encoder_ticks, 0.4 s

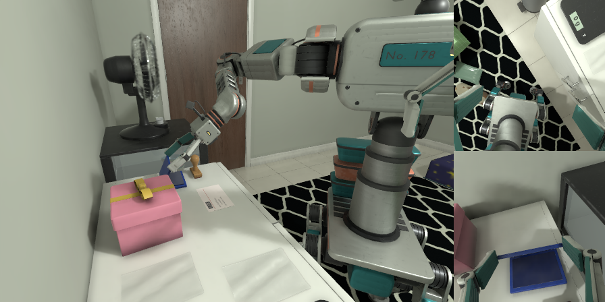R joints 96 115 -120 139 36 -82 119, 364 -669 80, 52 -60 -61, -76 -65 0, 110. L joints 118 6 -96 85 -100 108 -136, 494 -29 264, 0 0 -100, 0 -100 0, 144. Torso joints 256. Camera 928 -241 386, -86 -35 -38, -37 93 -2
3143,3361,685,3624,2456,1117,3401,110,3393,2114,958,3018,910,3278,497,144,256

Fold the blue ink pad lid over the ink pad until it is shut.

3117,3342,797,3568,2796,1133,3236,109,3395,2113,959,3017,910,3280,496,144,255
